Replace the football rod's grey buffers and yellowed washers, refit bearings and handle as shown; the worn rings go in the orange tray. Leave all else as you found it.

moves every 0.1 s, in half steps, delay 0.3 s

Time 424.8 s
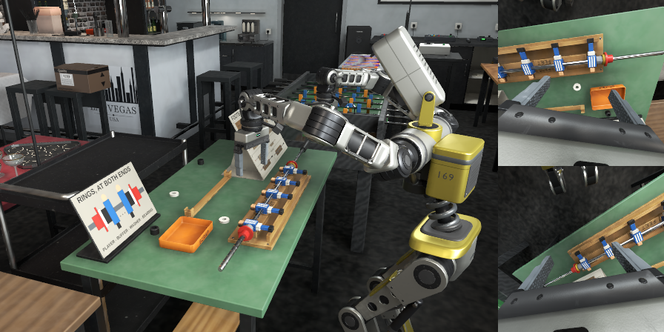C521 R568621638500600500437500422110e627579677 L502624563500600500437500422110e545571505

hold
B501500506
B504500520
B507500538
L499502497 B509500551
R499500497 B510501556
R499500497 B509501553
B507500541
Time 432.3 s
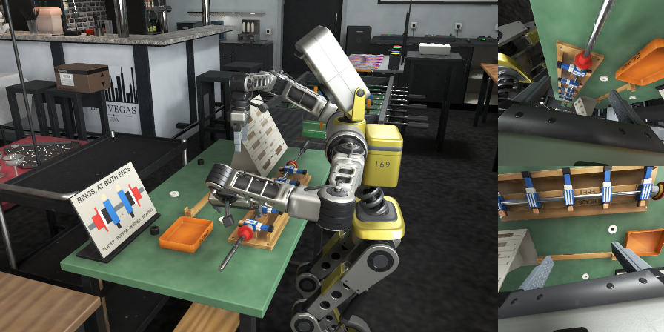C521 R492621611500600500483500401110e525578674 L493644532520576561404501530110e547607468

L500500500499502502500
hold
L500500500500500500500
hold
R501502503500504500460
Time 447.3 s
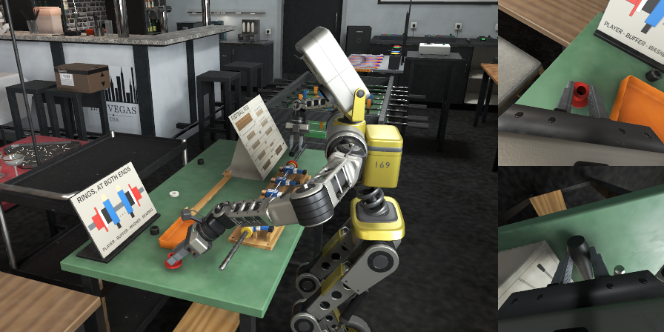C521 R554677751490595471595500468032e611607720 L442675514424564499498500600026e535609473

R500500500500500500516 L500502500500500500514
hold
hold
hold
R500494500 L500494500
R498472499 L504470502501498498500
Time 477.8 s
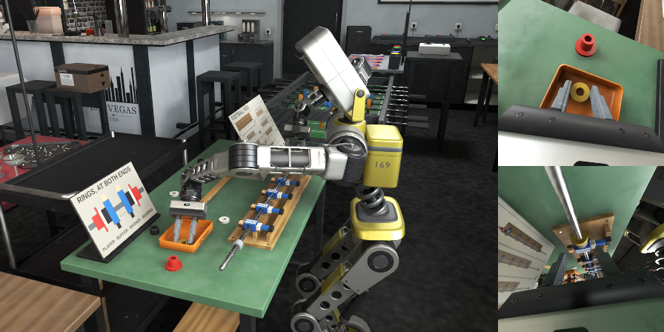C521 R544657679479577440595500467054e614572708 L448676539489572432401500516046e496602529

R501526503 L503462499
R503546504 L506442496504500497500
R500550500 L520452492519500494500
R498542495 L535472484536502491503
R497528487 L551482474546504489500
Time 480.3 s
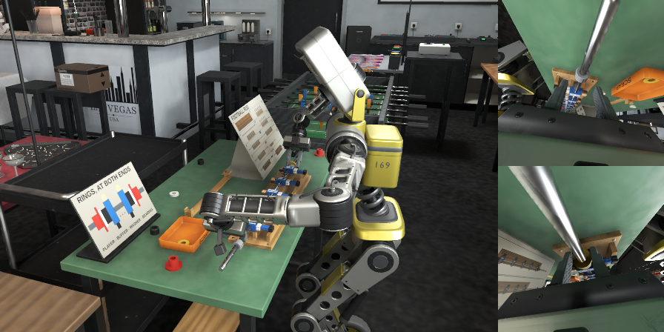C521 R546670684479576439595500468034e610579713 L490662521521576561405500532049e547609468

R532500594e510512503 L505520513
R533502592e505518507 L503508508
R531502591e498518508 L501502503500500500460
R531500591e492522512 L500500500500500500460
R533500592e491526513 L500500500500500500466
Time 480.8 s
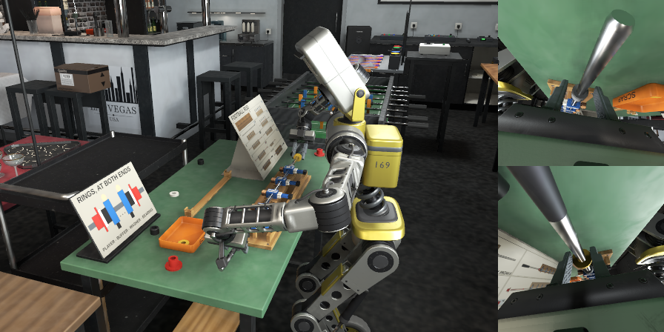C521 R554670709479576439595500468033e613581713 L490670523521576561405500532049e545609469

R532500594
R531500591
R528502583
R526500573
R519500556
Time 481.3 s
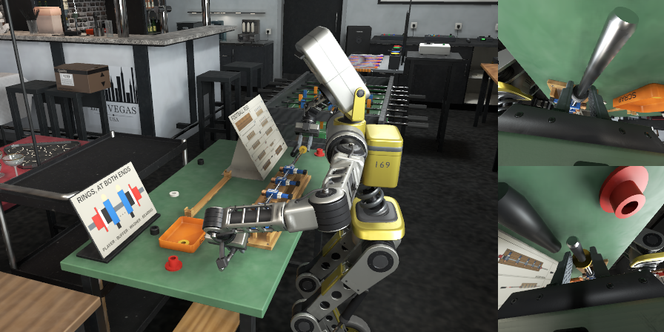C521 R563670734479576439595500468033e609589718 L490670523521576561405500532029e545609469

R513496538
R507476526
R505454518502498501500
R495444491505492507500
R482448460506486514500
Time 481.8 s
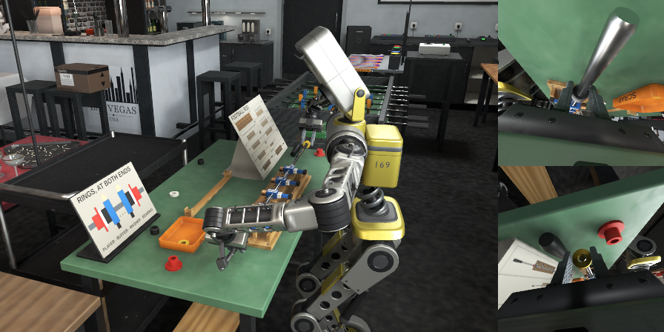C521 R568668748479576439595500468033e605597721 L490670523521576561405500532029e545609469

R465460427505486513500
R450474404504488511500
R443486394505482516500e534462472
R442490396510474525500e534478477
R440492396514464534500
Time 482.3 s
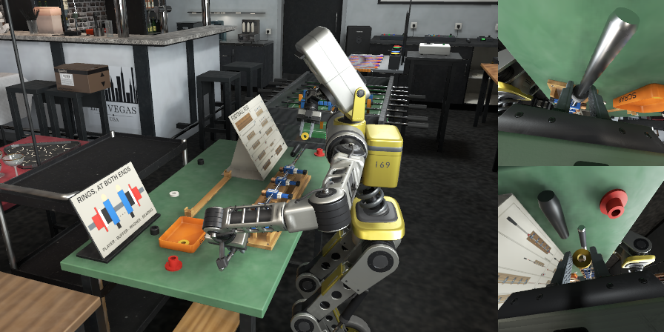C521 R561656735478577441597510478033e612583715 L490670523521576561405500532029e545609469

R439494394517456542500
R436494390518454545500
R436494390517456542500
R436496390516458539500
R434496389515462537500
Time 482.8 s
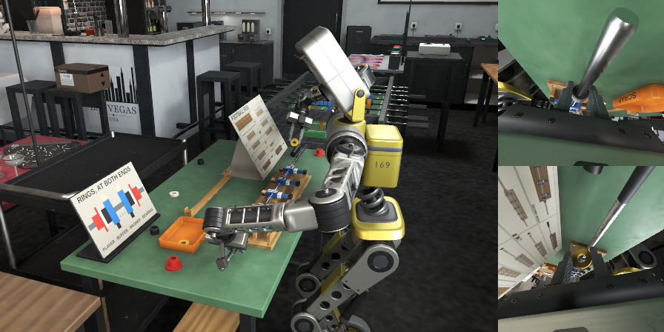C521 R544654705474578443590542516033e619581710 L490670523521576561405500532029e545609469

R435496388514464534500e471538528
R437498388513466533500
R435498388513466533500
R436498386514466531500
R439498389512466530500
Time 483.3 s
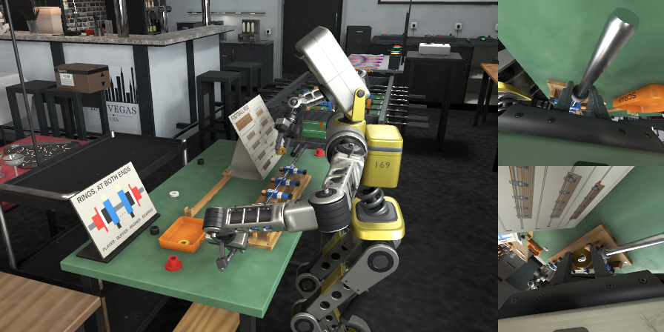C521 R527653675469577444560562551033e613589716 L490670523521576561405500532029e545610469

R440498392511468532500e389650517
R436496390513468533500e369648493
R435496388514466534500e357622469
R435498388515462537500e359594450
R437500388514460538500e369570435
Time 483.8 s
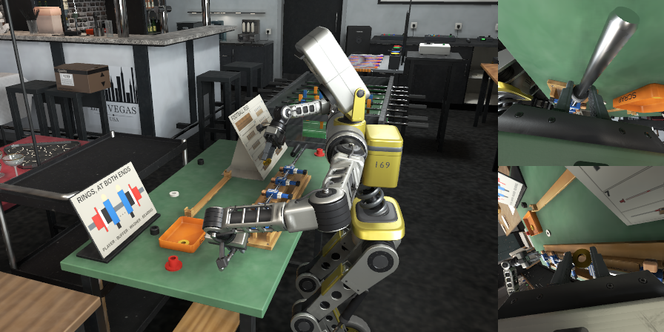C521 R511652644465574443520566573033e584622722 L490670523521576561405500532029e545610469

R437500388516458539500
R437502388518456540500
R436504390516460539500
R436506390514466534500
R434508394511472528500
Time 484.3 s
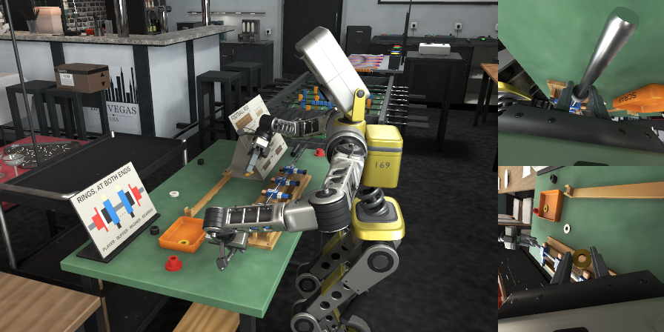C521 R493652613462570440468551580033e548640704 L490670523521576561405500532029e545610469

R432510395507478521500
R428514397508478520500
R425518398509476522500
R421524403510474525500
R420528409511470528500
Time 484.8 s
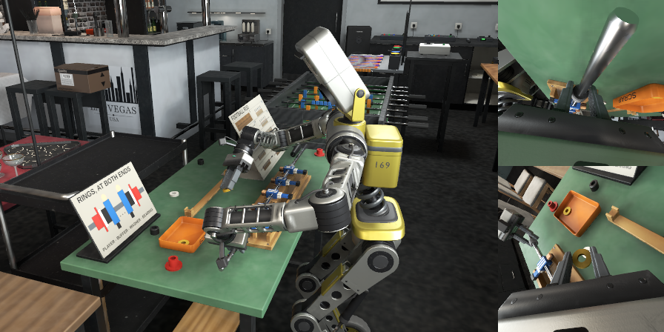C521 R475654584461567437437530571033e527641679 L490670523521576561405500532029e545610469

R425526421511472528500
R435522432510476525500
R451518451506482519500
R466514470504488511500
R481510488502496505500
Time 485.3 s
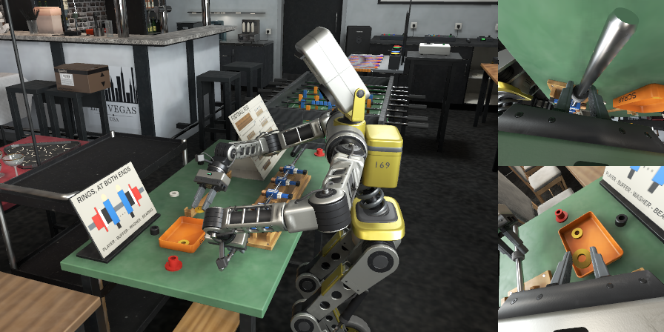C521 R455660559463565434415506553033e518635652 L490670523521576561405500532029e545610469

hold
hold
hold
hold
hold
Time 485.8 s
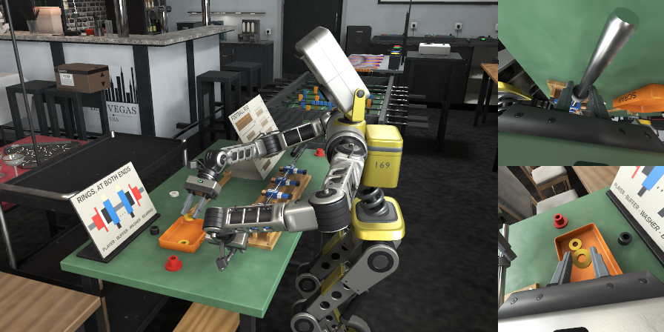C521 R451661555462564433413500549033e518634646 L490670523521576561405500532029e545610469

R502524501
R505546503
R504554502
R502548501
R500538500
R500528500
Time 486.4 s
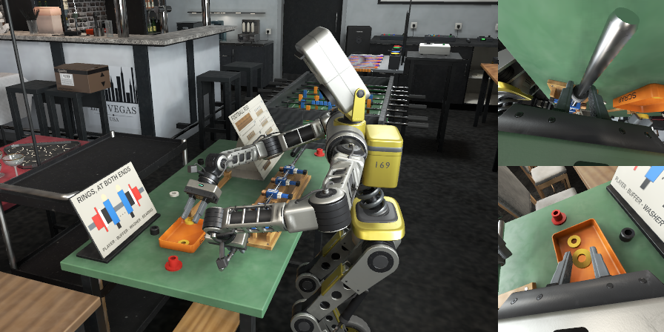C521 R451668555463564433413500549033e519638646 L490670523521576561405500532029e545610469

R500516500
hold
hold
hold
R500500500500498500511
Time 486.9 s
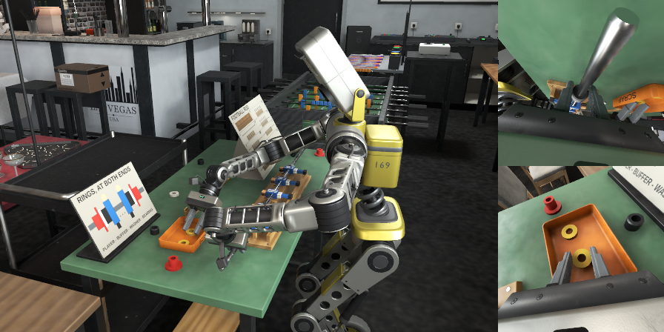C521 R451676555462564433413500549033e520641645 L490670523521576561405500532029e545610469

hold
hold
hold
R500484500 L495500484
R502454501 L485500454
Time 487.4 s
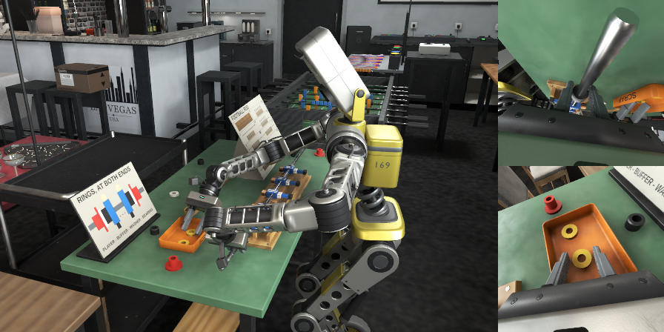C521 R451676555463564433412500548044e520641645 L490670523521576561405500532029e545610469

R511438514496508494500 L474500427
R524440537491520482500 L468500411
R538446559487532471503 L467500405
R551450577484540461500 L466502403
R561458588482542460500 L465500404
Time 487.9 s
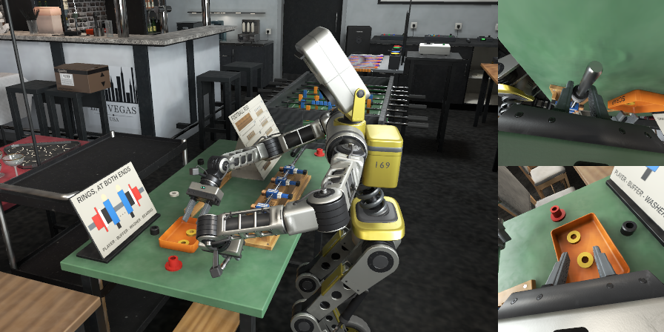C521 R454665559462564434416507554044e519637652 L485670509521576561405500532029e543610470

R567468594485538463500e514508554 L467500414e440494531
R567478591486536464500e537516583 L463500448493508510500
R562486587482540464500 L453494495483520525500
R559492583482542460500 L444494537475528537500
R557496579482544455500 L435490564472534547500
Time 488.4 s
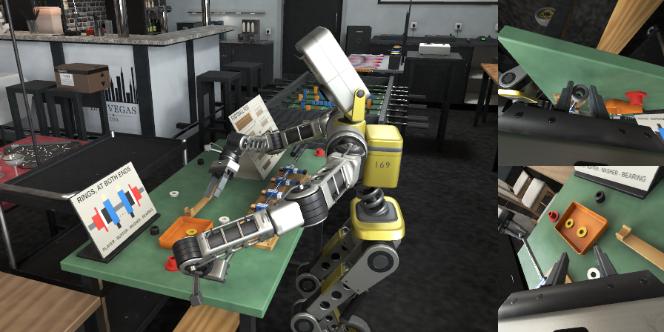C521 R470654582461568438449540576047e526640675 L476670486520577560406498534029e531609476

R557500579480548454500 L434488575471536550500
R561502584480548454500 L440486575471536550500
R566502588480548454500 L448486574473536549500
R570504593480548454500 L454488571472536548500e502484501
R572506594481548453500 L456488572471536550500
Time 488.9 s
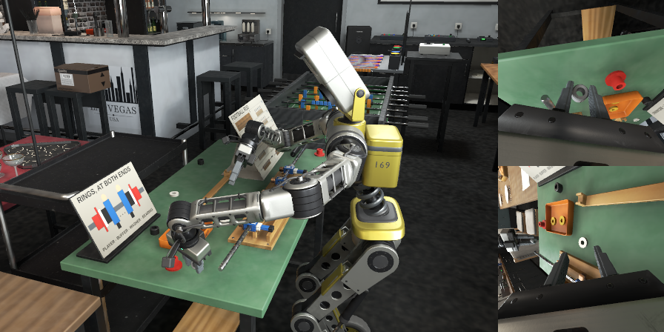C521 R486652605462572442505564577047e539645693 L459668502499594534428476565029e531605476

R571504591481548453500 L457486577471536550500
R568506587480546454500 L459486578471536550500
R566506584480546454500 L463486575471538550500
R564506578480548454500 L467486571472536548500
R561506575480548454500 L470488570472534547500
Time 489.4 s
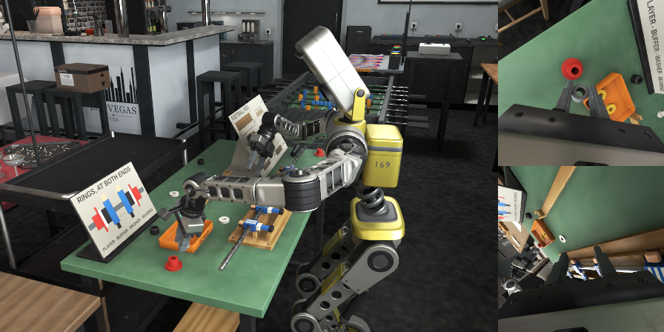C521 R505653630468576444562562549047e564641712 L447664523462591514469473591029e529602477

R554504567482540460500 L476488566478530540500e474496521
R544502555488526474500 L485490553484520528500e477494520
R540504546493518483500e571344506 L491492540488514519500
R540504546494516486500e559342485 L495494538491512518500
R549504564492522480500e568360467 L496494536492512516500
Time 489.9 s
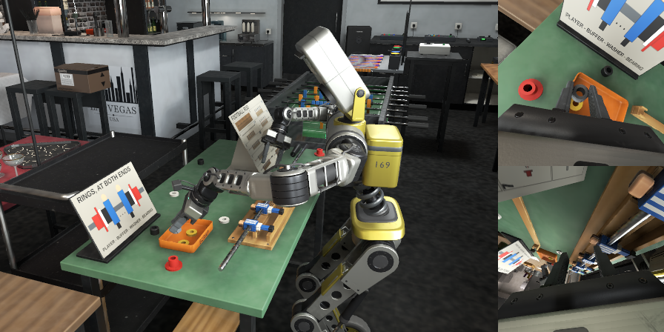C521 R521654649474578442592538510047e593616723 L440660541433573510504490599029e522601482

R564508583488532470500 L500496531491512513500
R565506586485536468500 L500496518493508510500
R558508571485534468500 L501498507
R546508552489528472500
R532506534492518480500
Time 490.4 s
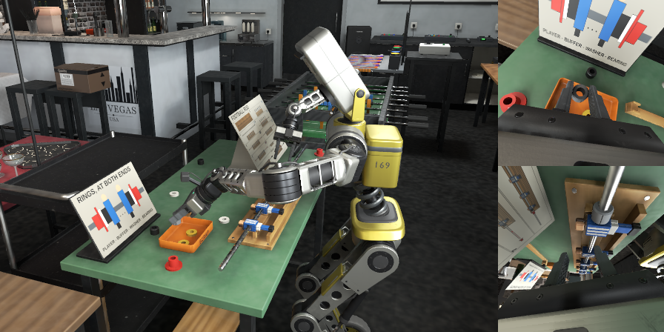C521 R535656667476577441597516483047e612582714 L440659549425565512516500599029e519602485

R518504518496508489500
hold
hold
hold
R500500500
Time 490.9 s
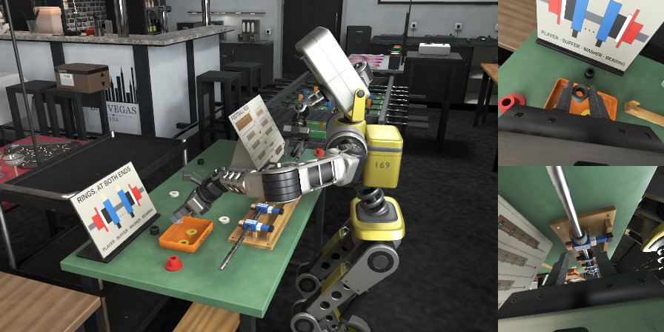C521 R543657676479577440594500467047e616577710 L440659550424564512516500599029e519602485

hold
R501518503 L499518497
R504540506 L499540497
R503550504 L500552500
R502548501 L500550500
R498538495 L500542500
